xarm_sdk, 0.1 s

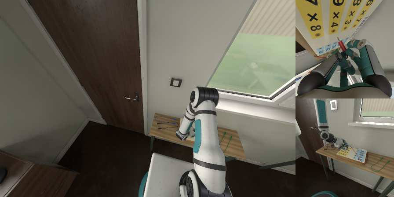R 527 -99 114, 59 -52 -62, 42 -45 78, 15, tips 0 28 100, 23 -8 147, 8 5 144, -8 4 143, -23 -8 147. Base. Camera 19 207 1016, 65 17 -74, 25 -97 0
arm.set_servo_cartesian([527.0, -99.2, 113.9, 128.3, -2.6, 46.3])
arm.set_gripper_position(79)
arm.move_thumb(0.0, 27.8, 99.7)
arm.move_index(23.3, -7.7, 146.9)
arm.move_middle(8.0, 4.6, 144.3)
arm.move_ring(-8.1, 4.1, 143.4)
arm.move_little(-23.3, -7.7, 147.0)
base.move(0.0, 0.0, 0.0)

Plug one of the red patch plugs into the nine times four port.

arm.set_servo_cartesian([526.2, -98.8, 102.3, 127.4, -2.0, 48.4])
arm.set_gripper_position(0)
arm.move_thumb(0.0, 27.5, 99.6)
arm.move_index(23.8, -8.1, 147.0)
arm.move_middle(0.7, 3.4, 141.3)
arm.move_ring(-0.6, 3.6, 140.6)
arm.move_little(-23.8, -8.1, 147.0)
